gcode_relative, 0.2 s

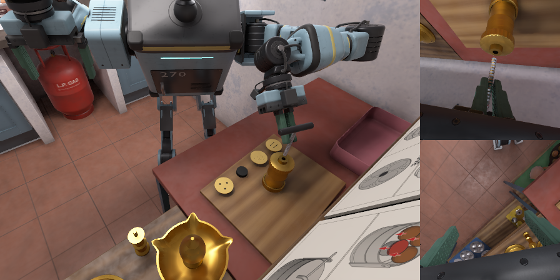R 411 -283 323, 0 0 -100, 0 100 0, 110. L 531 235 202, 73 16 -66, -23 97 -1, 9. Base. Camera 911 -22 628, -67 11 -74, 11 99 5

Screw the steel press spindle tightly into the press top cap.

T2 G91 G1 X0.2 Y1.2 Z-7.2 A0.0 B0.0 C0.5 S0.3
